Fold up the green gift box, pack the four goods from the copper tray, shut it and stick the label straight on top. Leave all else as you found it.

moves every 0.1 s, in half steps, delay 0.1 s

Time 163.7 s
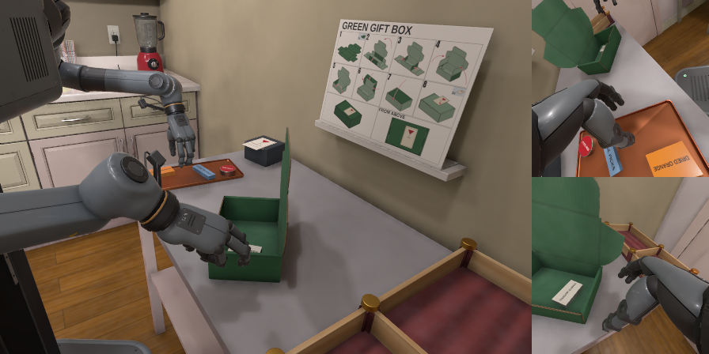C527 R481600367508591540598500480084t517496624i528597624m506597625r487540567e408532278 L431609494492599507437489577058t517490624i527416625m506416625r487460567e336546500

L424510543489514489500
L465504520495508493500
hold
hold
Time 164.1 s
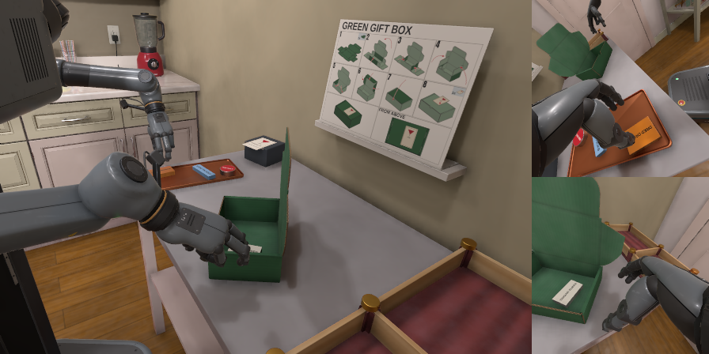C527 R481600367508591540598500480084t517496624i528597624m506597625r487540567e408532278 L415611502501600500444501583058t517490624i527416625m506416625r487460567e325542493

hold
hold
L492534515500498502500t500502500i500499500m500499500
L487566527500496500500
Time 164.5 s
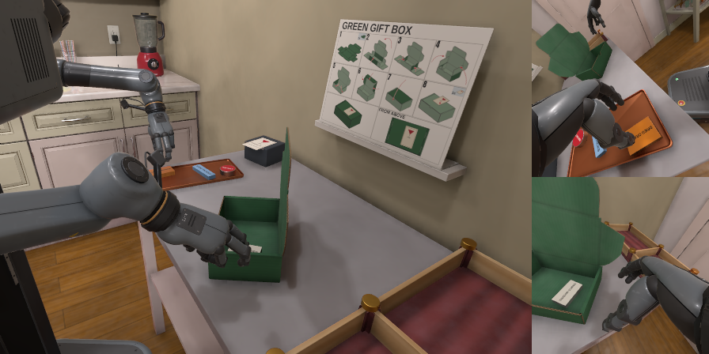C527 R481600367508591540598500480084t517496624i528597624m506597625r487540567e408532278 L416611502501600500444501583058t517490624i527416625m506416625r487460567e325542493

L489566521m500499500
L495548509
L505528495
L510512481
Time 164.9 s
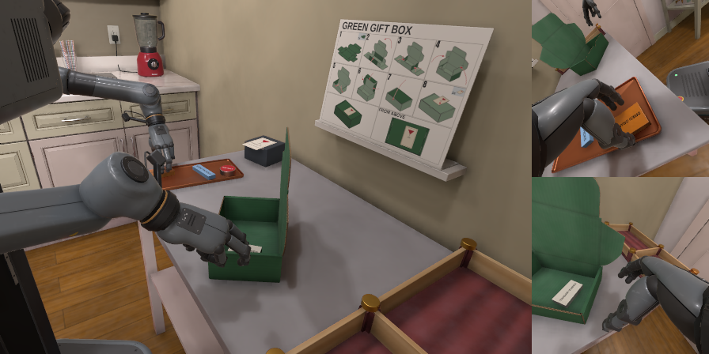C527 R481600367508591540598500480084t517496624i528597624m506597625r487540567e408532278 L414624506501600499443501582061t517492624i527415625m506415625r487460567e328546493

L513504479
L512506483
L507514491
L502518498
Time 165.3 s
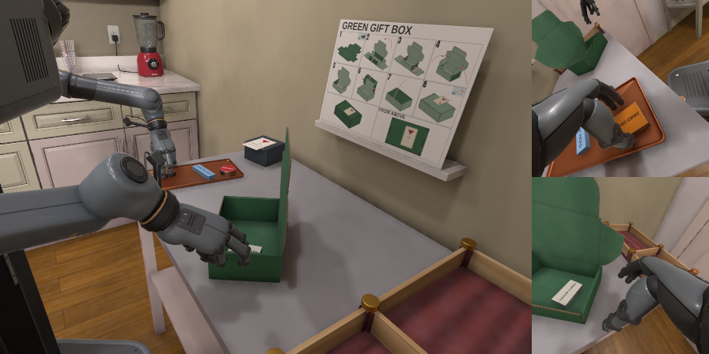C527 R481600367508591540598500480084t517496624i528597624m506597625r487540567e408532278 L416626502501600500443501582061t517492624i527415625m506415625r487460567e329548492

L500512500
hold
Lt500498500i500502500m500503500
Lt500496500i500504500m500505500
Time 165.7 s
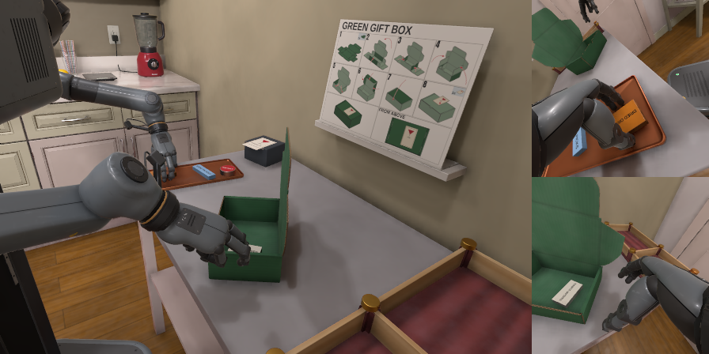C527 R481600367508591540598500480084t517496624i528597624m506597625r487540567e408532278 L416628502501600500443501582061t517492624i527415625m506415624r487460567e330549492

hold
Lt500496500i500505500m500505500
Lt500496500i500505500m500505500
Lt500496500m500505500
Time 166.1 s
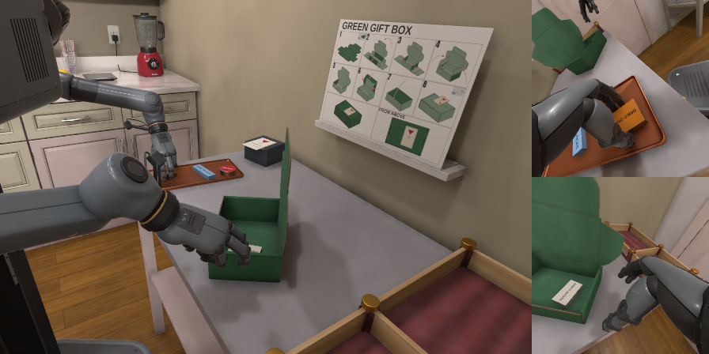C527 R481600367508591540598500480084t517496624i528597624m506597625r487540567e408532278 L416628502501600500443501582054t517490624i527418625m506421624r487460567e330549492

Lt500496500i500505500m500505500
Lt500496500i500505500m500505500
Lt500501500i499505500m500499500
Li499505500m500499500
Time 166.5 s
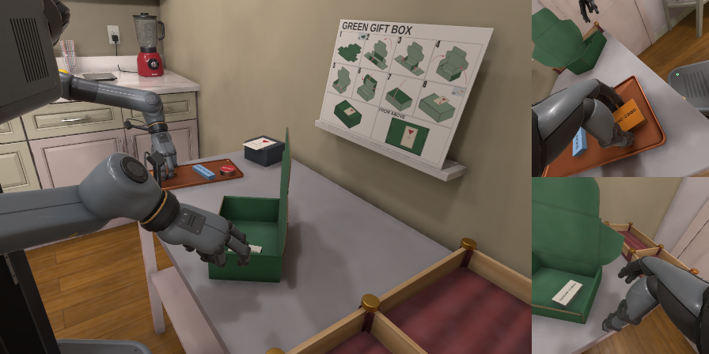C527 R481600367508591540598500480084t517496624i528597624m506597625r487540567e408532278 L416628502501600500443501582048t517488624i526423625m506425625r487460567e330549492

Li499506500
Li499506500
Lt500495500i500502500m500502500
Lt501491499i500503499m500504499r500500498
Lt501489499r500500497
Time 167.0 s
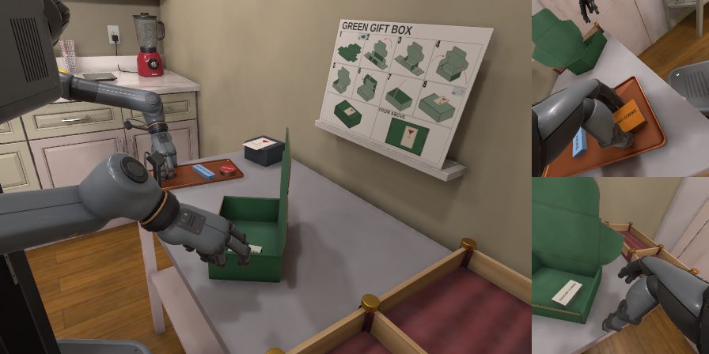C527 R481600367508591540598500480084t517496624i528597624m506597625r487540567e408532278 L417628502501600499443501582048t517489624i526426625m506425625r487460567e330549492

Li500506499m500505499
Lr500500497
Lr500500497
hold
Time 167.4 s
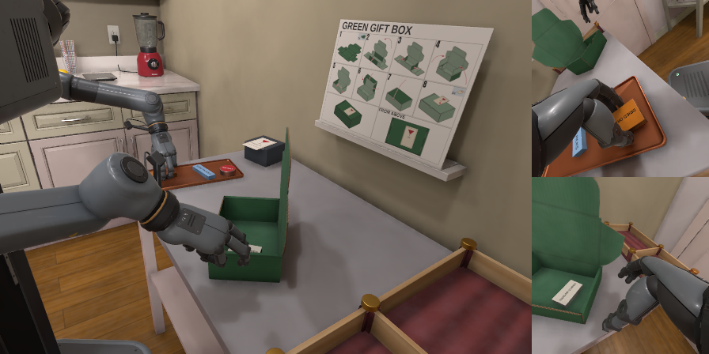C527 R481600367508591540598500480084t517496624i528597624m506597625r487540567e408532278 L417628502501600499443501582045t517487623i526425625m506425624r487460563e330549492

L498498502m500504499r500500497
L498480502
L501460494
L506446468r500499498
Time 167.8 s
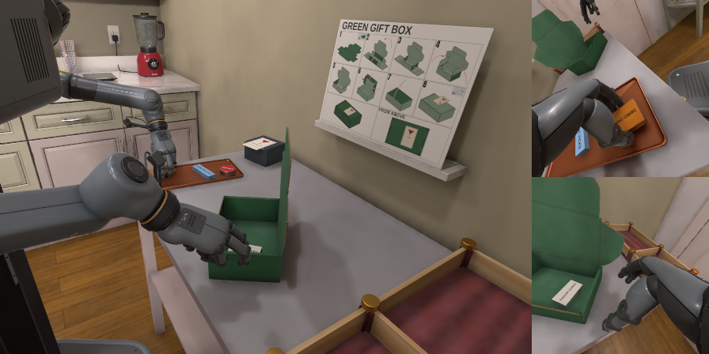C527 R481600367508591540598500480084t517496624i528597624m506597625r487540567e408532278 L416625502501600500443501582045t517487623i526426625m506426624r487460560e329548492

L517442446500498502500
L545454445
L576470455500498500500r500499498
L591480463
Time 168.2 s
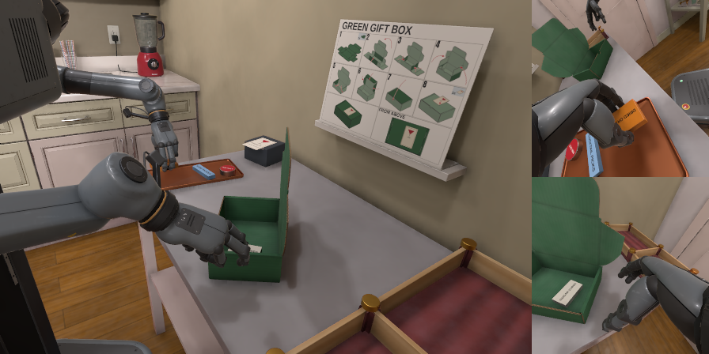C527 R481600367508591540598500480084t517496624i528597624m506597625r487540567e408532278 L423614492500600500442500581045t517487623i526426625m506426624r487459558e328546493

L595482463500498500500
L595480463
L593480463500498498500
L591480463
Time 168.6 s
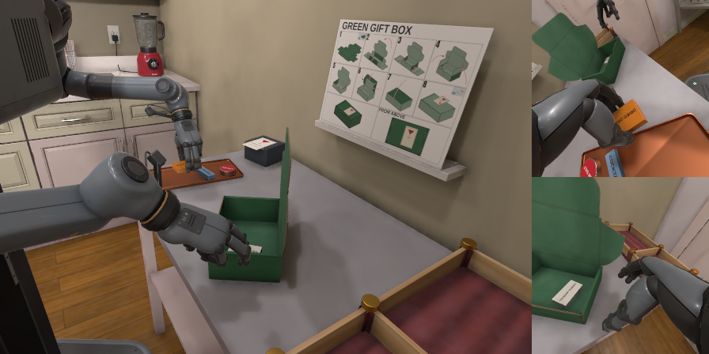C527 R481600367508591540598500480084t517496624i528597624m506597625r487540567e408532278 L444610483499600500441500581045t517487623i526426625m506426624r487458556e343553499

L593480463
L593480463500498500500e590528503
L593480463
L588482458500498498500
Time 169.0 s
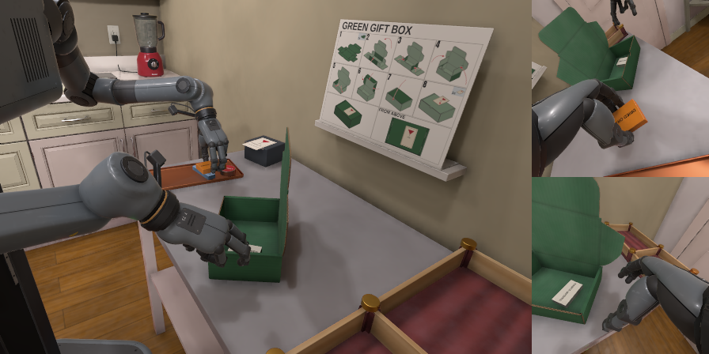C527 R481600367508591540598500480084t517496624i528597624m506597625r487540567e408532278 L468605474499600500440500580045t517487623i526426625m506426624r487458556e368560502

L581484452
L570488442500498498500
L559492433
L544498421498498498500
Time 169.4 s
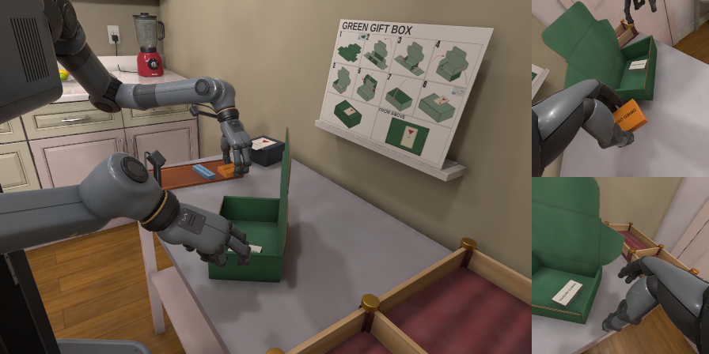C527 R481600367508591540598500480084t517496624i528597624m506597625r487540567e408532278 L484603461500600500439499580045t517487623i526426625m506426624r487458556e385563499

L531500409
L526502402500498498500
L524504400e540522453
L522504400500498500500e539522448
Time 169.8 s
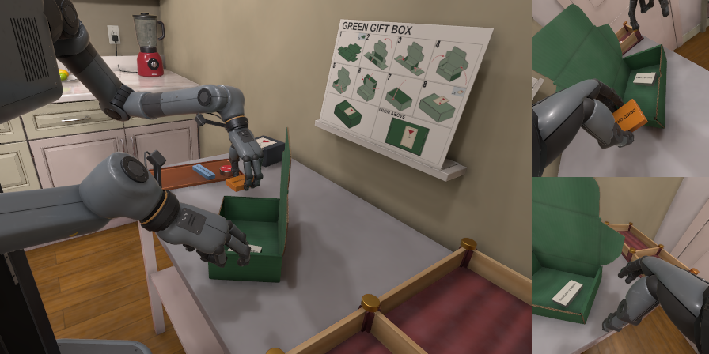C527 R481600367508591540598500480084t517496624i528597624m506597625r487540567e408532278 L490603443500600500438500579045t517487623i526426625m506426624r487458556e392566493

L520504408
L513502443
hold
hold
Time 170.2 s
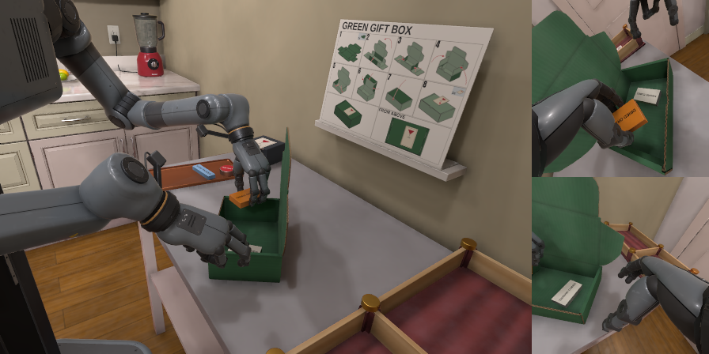C527 R481600367508591540598500480084t517496624i528597624m506597625r487540567e408532278 L493604427500600500438500578045t517487623i526426625m506426624r487458556e400569484

hold
hold
hold
L500526486
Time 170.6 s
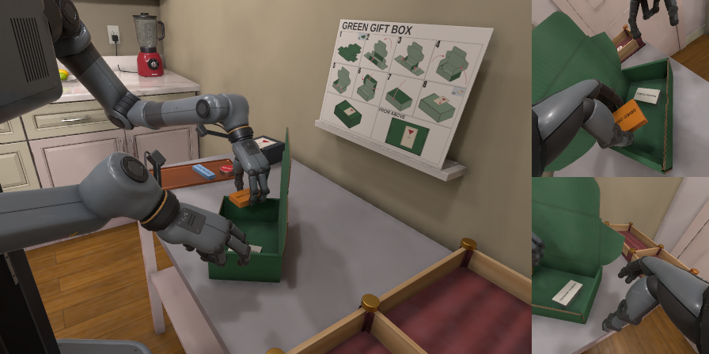C527 R481600367508591540598500480084t517496624i528597624m506597625r487540567e408532278 L493604427500600500438500578045t517487623i526426625m506426624r487458556e400569484

L501554476500498500500
L500568482
L501568492
L500564498
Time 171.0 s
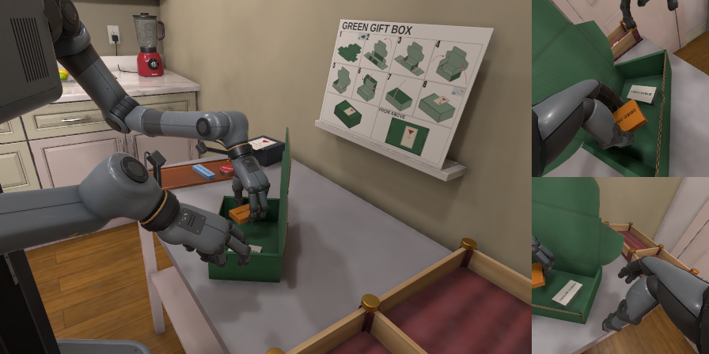C527 R481600367508591540598500480084t517496624i528597624m506597625r487540567e408532278 L493617424500600500437500578045t517487623i526426625m506426624r487458556e399571480

L500556500
L500542500
L500530500t500493499i500504499m500503499r500499500
L498516502t500498500i500501500m500501500r500499500
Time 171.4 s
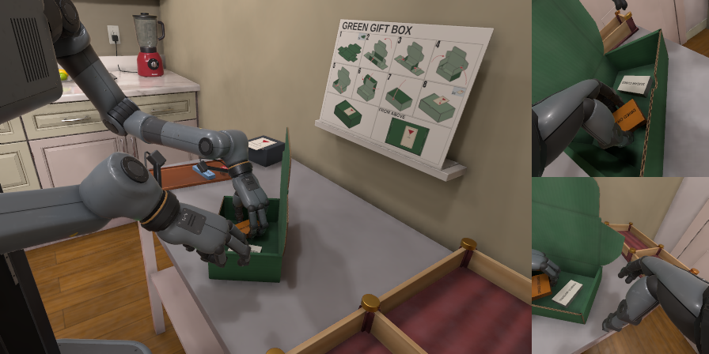C527 R481600367508591540598500480084t517496624i528597624m506597625r487540567e408532278 L493627424500600500437500578045t517487623i526426625m506426624r487458556e399572478

Lt500501500i500499500m500499500r500501500
Lt500501500i500498500m500498500r500501500
Lt500502500i500498500m500498500
L500500500t500502500i500497500m500497500
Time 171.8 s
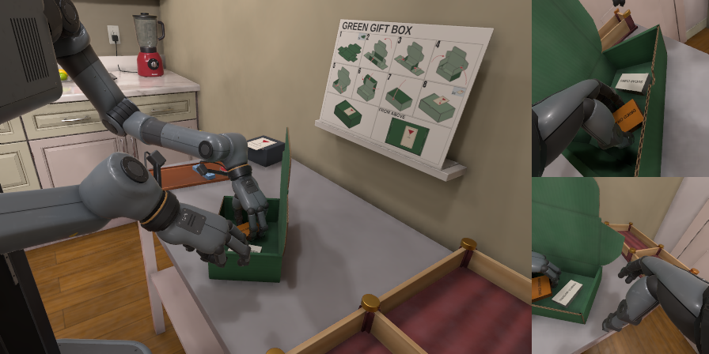C527 R481600367508591540598500480084t517496624i528597624m506597625r487540567e408532278 L493628424500600500437500578049t516489623i526424625m506424625r487458556e398572478

Lt500505500i501493500m500493500r500500502
Li501491500m500492500r500501505
Lt500501500r500501507
Li500497500r500502506
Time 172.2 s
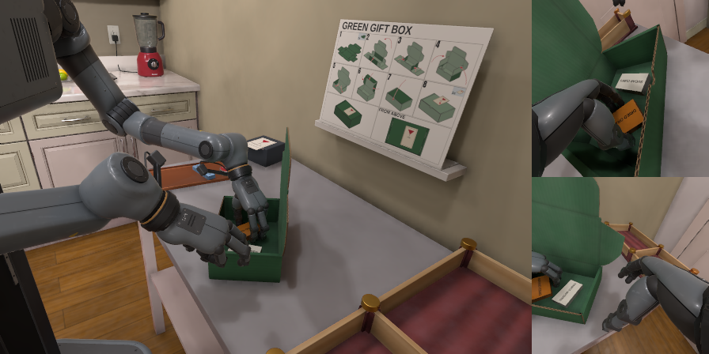C527 R481600367508591540598500480084t517496624i528597624m506597625r487540567e408532278 L493628424500600500437500578061t516493623i527416625m506417625r487459560e398572478

Lr500501505
hold
Lr500500502
hold
hold
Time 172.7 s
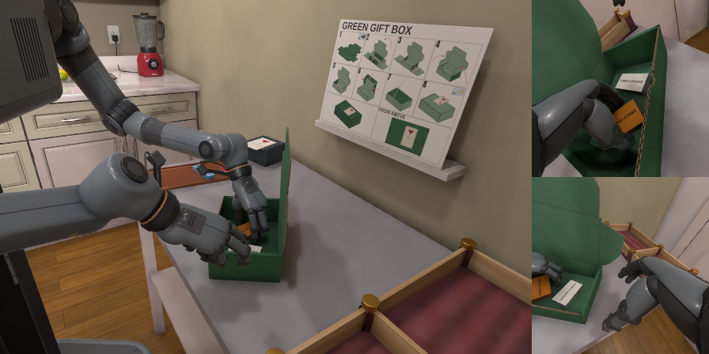C527 R481600367508591540598500480084t517496624i528597624m506597625r487540567e408532278 L493628424500600500437500578061t517492623i527415625m506415625r487460566e399572478

L500466500
L500432500
L500420500
L500422504500498500500t500497500i500502500m500503500
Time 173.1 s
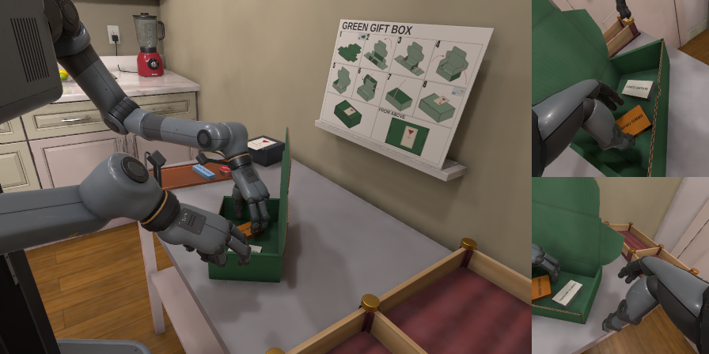C527 R481600367508591540598500480084t517496624i528597624m506597625r487540567e408532278 L493616424500600500437500578061t517492623i527415625m506415625r487460566e399571480

L493436525504484502500t500494500i500504500m500505500
L486452549507472507500
L484468563507466509500t500499500i500500499m500501500e475502509
L485478569507464509500t500495500i500502500m500502500r500499499e473502507
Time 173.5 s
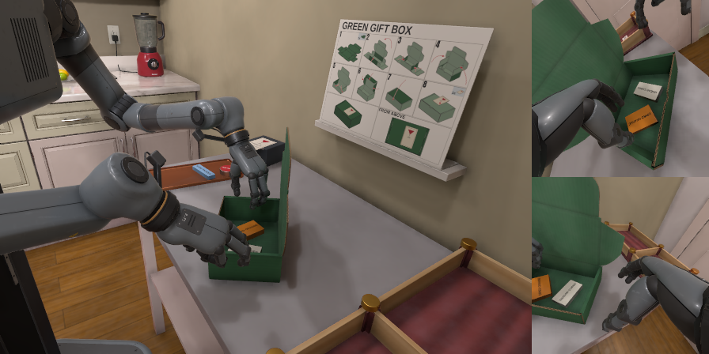C527 R481600367508591540598500480084t517496624i528597624m506597625r487540567e408532278 L491606431497600503427496568052t517487623i527418625m506420625r487460566e397571483

L485488573507464509500t500499500i500502500m500501500r500500501e472502511
L487494575505466509500t500497500m500502500r500499500
L485498575505466509500t500501500m500499500r500500501
L485498575505466507500m500499500
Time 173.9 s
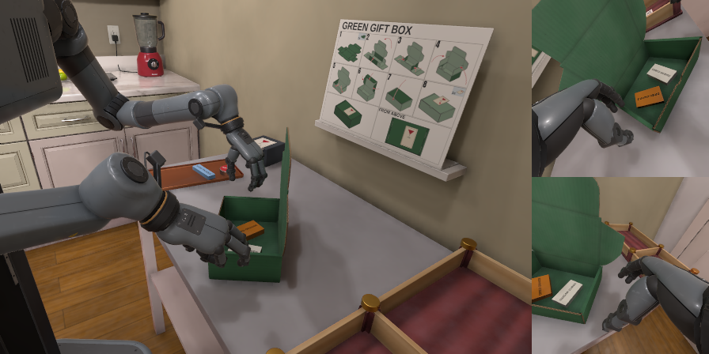C527 R481600367508591540598500480084t517496624i528597624m506597625r487540567e408532278 L488603448489599505412488545048t517485623i527420625m506421625r487460566e391571485

L483500574503466506500
L477502574501466504500
L471504569502464502500
L468508567502464502500
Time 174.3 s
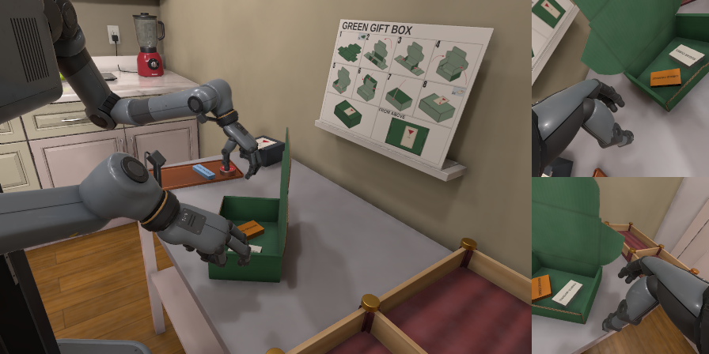C527 R481600367508591540598500480084t517496624i528597624m506597625r487540567e408532278 L483603464484599503403484520050t516486623i527420625m506420625r487460567e384571488

L462512564500466500500
L458516563500466500500
L454516561500466498500
L454516561500466496500
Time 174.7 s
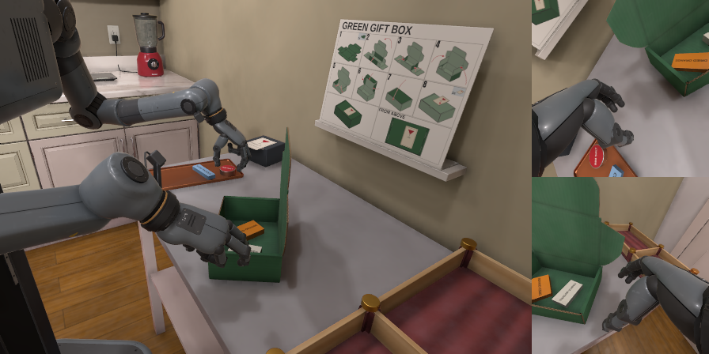C527 R481600367508591540598500480084t517496624i528597624m506597625r487540567e408532278 L475606478484599498402484493050t517486623i527420625m506420625r487460567e373571487

L452518561503466494500
L454516561503466494500
L454516561503464492500
L452518561505464493500
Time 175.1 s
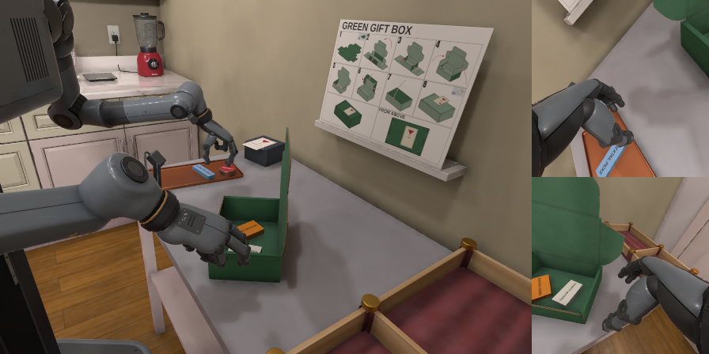C527 R481600367508591540598500480084t517496624i528597624m506597625r487540567e408532278 L464610492489599495406488467050t517486623i527420625m506420625r487460567e359571484

L452518559505466491500
L452518559505466491500
L452518559507466491500
L457516555507468493500
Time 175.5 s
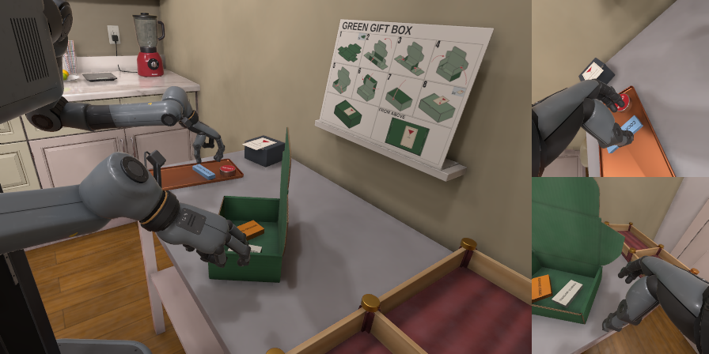C527 R481600367508591540598500480084t517496624i528597624m506597625r487540567e408532278 L454614505497600497418496443050t517486623i527420625m506420625r487460567e349570476

L474510533504480497500
hold
L500500500
hold
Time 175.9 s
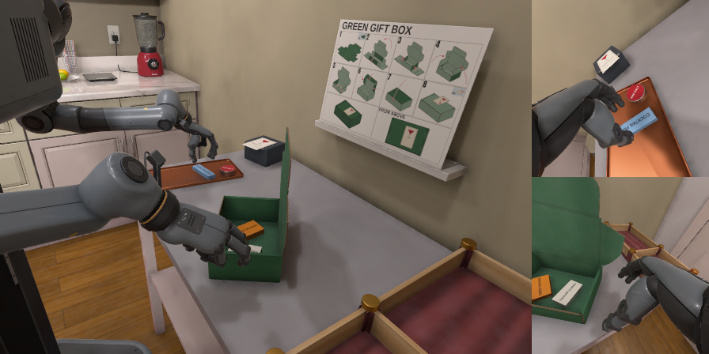C527 R481600367508591540598500480084t517496624i528597624m506597625r487540567e408532278 L449615512500600499426500433050t517486623i527420625m506420625r487460567e345570471

L500500500
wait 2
L502500502
hold
L500500500
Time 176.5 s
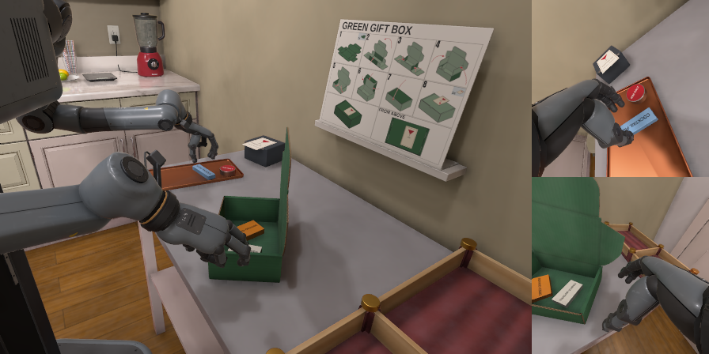C527 R481600367508591540598500480084t517496624i528597624m506597625r487540567e408532278 L450615512500600500426500433050t517486623i527420625m506420625r487460567e345570472

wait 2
L500524498
L500548496
L500548498
L500534500
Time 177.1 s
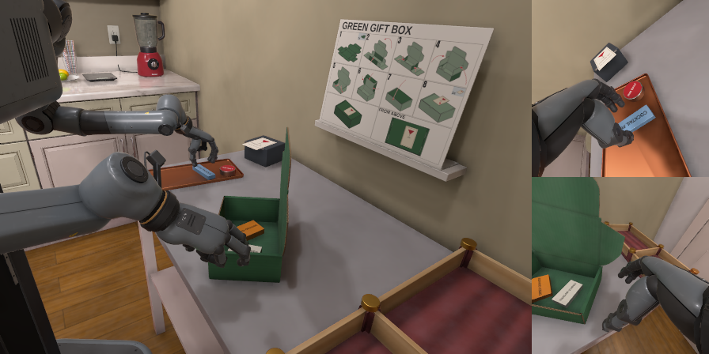C527 R481600367508591540598500480084t517496624i528597624m506597625r487540567e408532278 L450622511500600499426499433050t517486623i527420625m506420625r487460567e345571470

L500528500
L500526500
L500516500
hold
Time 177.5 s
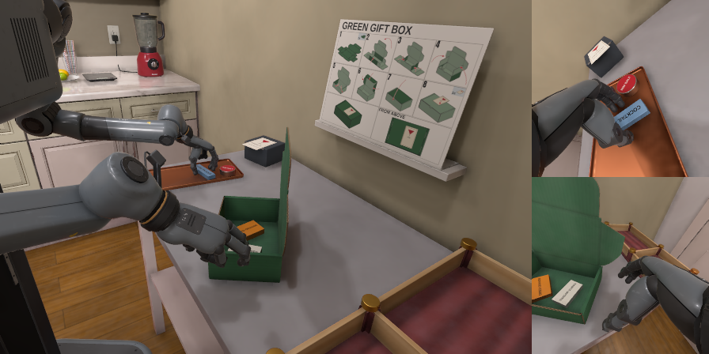C527 R481600367508591540598500480084t517496624i528597624m506597625r487540567e408532278 L450628511500600499426500433050t517486623i527420625m506420625r487460567e346572469

hold
Lt500497500i500503500m500503500
Lt500495500i500505500m500505500
hold
Lt500496500i500505500m500505500
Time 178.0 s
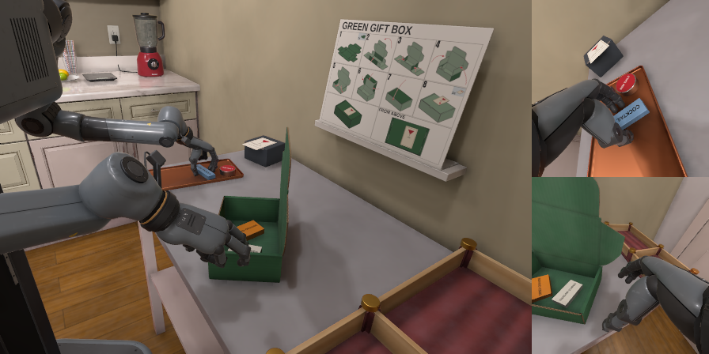C527 R481600367508591540598500480084t517496624i528597624m506597625r487540567e408532278 L450628511500600500426500433046t516485624i526422625m506422624r487460567e346572469

Lt500496500i500505500m500505500
Lt500496500i500505500m500505500
Lt500496500i500505500m500505500
Lt500496500i499505500m500505500
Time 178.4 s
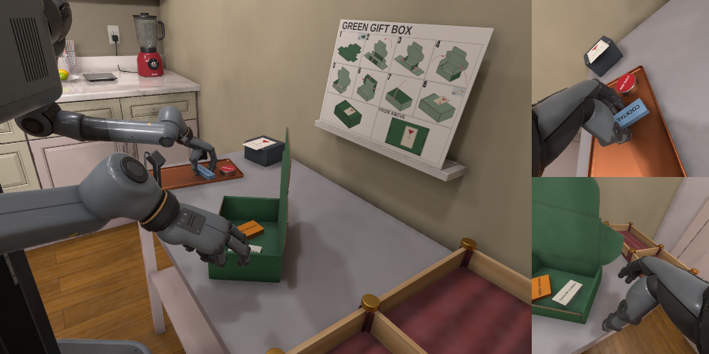C527 R481600367508591540598500480084t517496624i528597624m506597625r487540567e408532278 L450628511500600500426500433037t516481624i526427625m506429624r487460567e346572469

Lt500495500i499505500m500505500
Lt500495500i499506500m500505500
Lt501495500i499506500m500505500
Lt501500500i499506500m500499500
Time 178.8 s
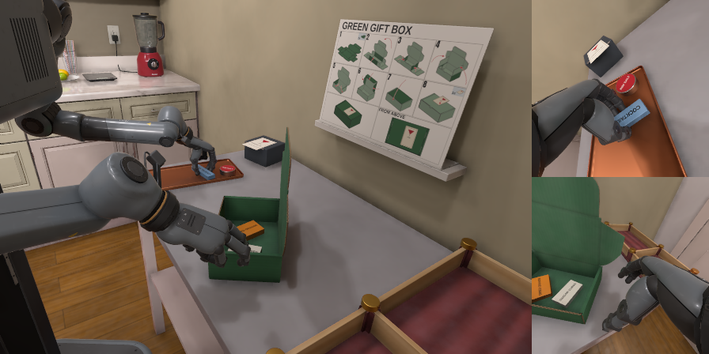C527 R481600367508591540598500480084t517496624i528597624m506597625r487540567e408532278 L450628511500600500426500433028t516478624i525432625m506434625r487460567e346572469

Lt501497499i500502499m500501499
Lt501492499i500503499m500503499r500500499
Lt500489498i500504499m500505499r500500497
Li500504499
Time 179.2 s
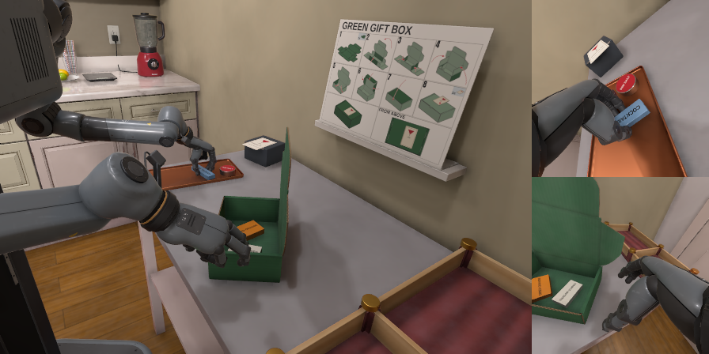C527 R481600367508591540598500480084t517496624i528597624m506597625r487540567e408532278 L450628511500600500426500433026t517477624i525434625m506435625r487460566e346572469

Lt500490498i500505499r500500497
Lm500505498r500500497
Lr500500497
L498500500
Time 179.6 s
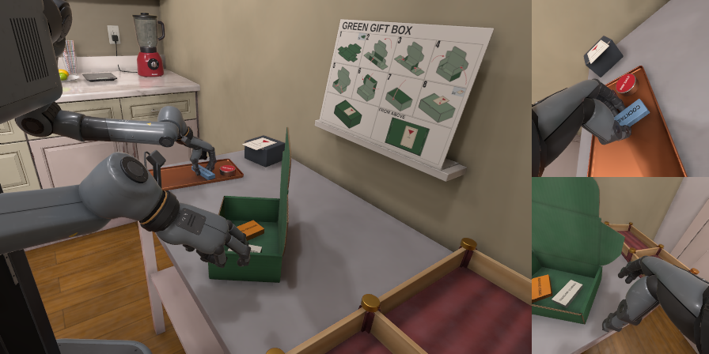C527 R481600367508591540598500480084t517496624i528597624m506597625r487540567e408532278 L450628511500600500426500433025t516476624i525434625m506435625r487460562e346572469

L498482500r500500497
L500460496500502500500
L503446472500514500500
L509444445500528500500r500499498
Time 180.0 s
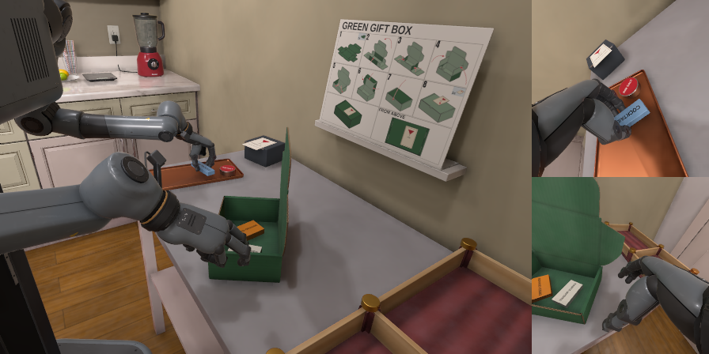C527 R481600367508591540598500480084t517496624i528597624m506597625r487540567e408532278 L450622510500600500424500435025t516476624i525435625m506435625r487460559e345571469

L526454433500534500500
L546466435500534500500
L558472437500536500500r500499499e535502541
L562474437500536500500e543502542
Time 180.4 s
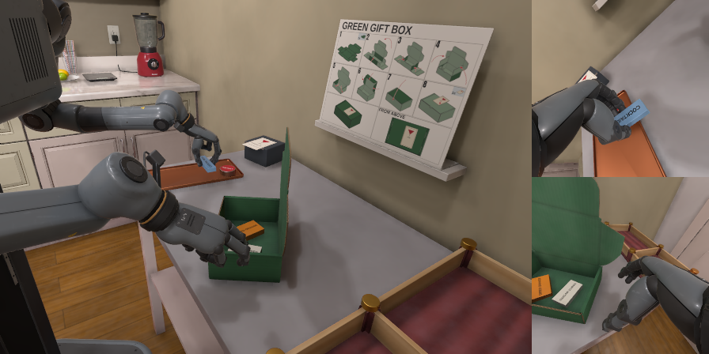C527 R481600367508591540598500480084t517496624i528597624m506597625r487540567e408532278 L457613496500600500410500456025t516476624i525435625m506435625r487459557e345570474

L562474437500536500500
L560474435498534500500
L560476435498534500500
L560476435500534500500
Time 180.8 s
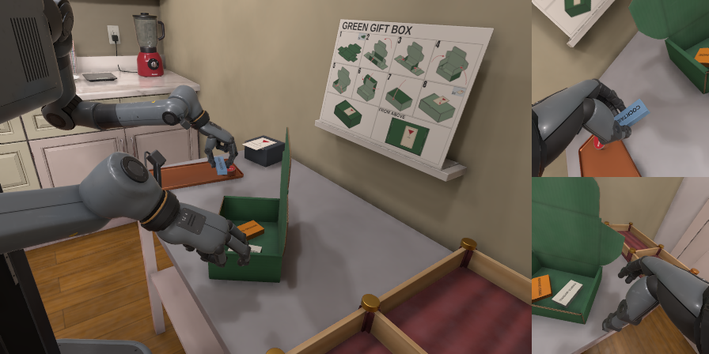C527 R481600367508591540598500480084t517496624i528597624m506597625r487540567e408532278 L471607481500600500402500482025t516476624i525435625m506435625r487458557e356571482

L556478434500536500500
L549482429498536500500
L538488424498534500500
L530492419500534500500
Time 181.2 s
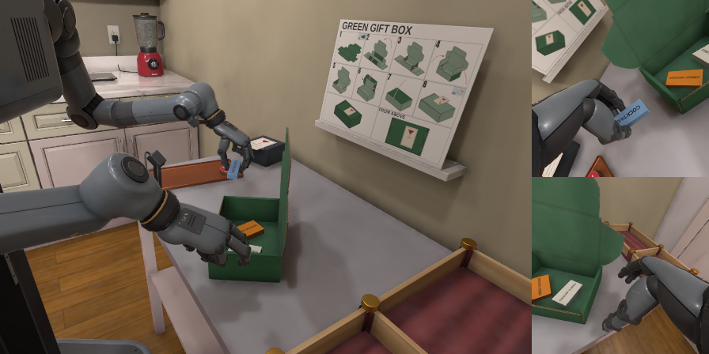C527 R481600367508591540598500480084t517496624i528597624m506597625r487540567e408532278 L483603464500600500401500512025t516476624i525435625m506435625r487458557e374571487

L523496414500534500500
L517500411498534500500
L513502409498536500500
L511502409500536498500
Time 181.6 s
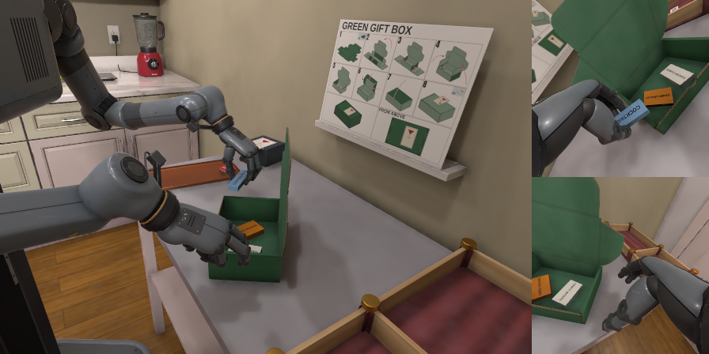C527 R481600367508591540598500480084t517496624i528597624m506597625r487540567e408532278 L487603447500600500406500535025t516476624i525435625m506435625r487458557e382571487

L513502409500534498500
L514502407498534500500
L513502409498536500500
L513502409500536500500
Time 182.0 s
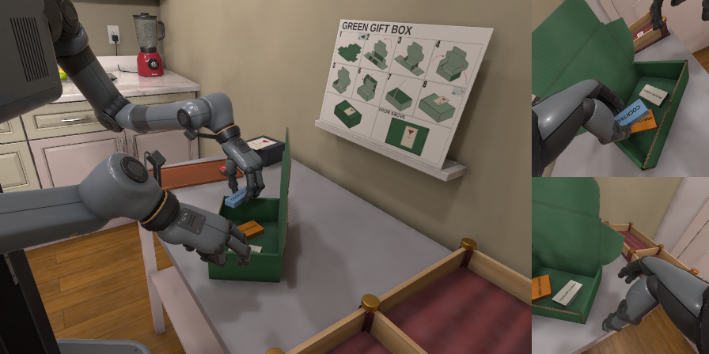C527 R481600367508591540598500480084t517496624i528597624m506597625r487540567e408532278 L490603426500600500419500559025t516476624i525435625m506435625r487458557e393571483

L513502409500534500500
L511502415498532500500
L506500448498520500500
hold
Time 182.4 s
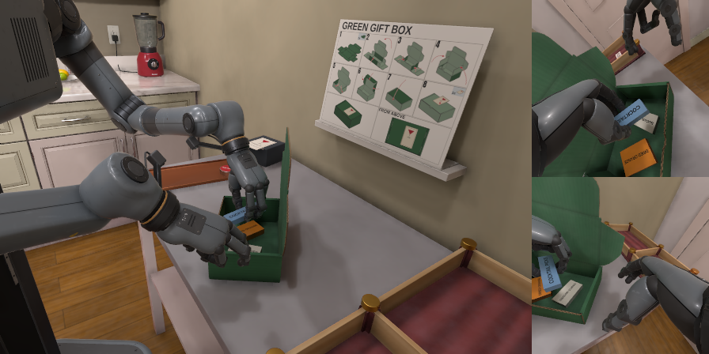C527 R481600367508591540598500480084t517496624i528597624m506597625r487540567e408532278 L492604407500600500437500577025t516476624i525435625m506435625r487458557e405570478

hold
hold
hold
hold
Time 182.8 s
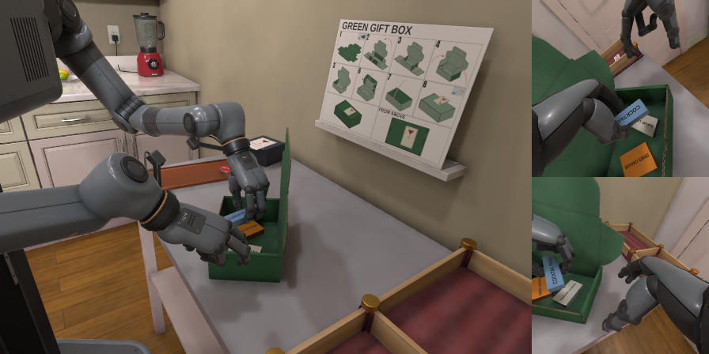C527 R481600367508591540598500480084t517496624i528597624m506597625r487540567e408532278 L492604407501600500437501578025t516476624i525435625m506435625r487458557e407570477

L500530484
L499560474
L500572482
L501568494
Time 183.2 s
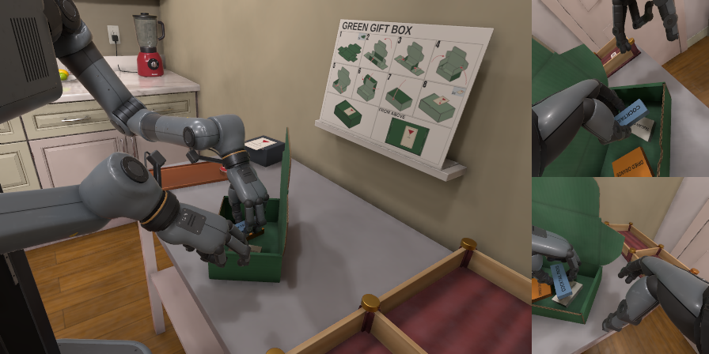C527 R481600367508591540598500480084t517496624i528597624m506597625r487540567e408532278 L492612403500600500437500578025t516476624i525435625m506435625r487458557e406571474

L500554500
L498536500t501493499i500504499m500504499r500499500
L498518500t500498500i500501500m500501500r500499500
Lt500501500i500499500m500499500r500501500
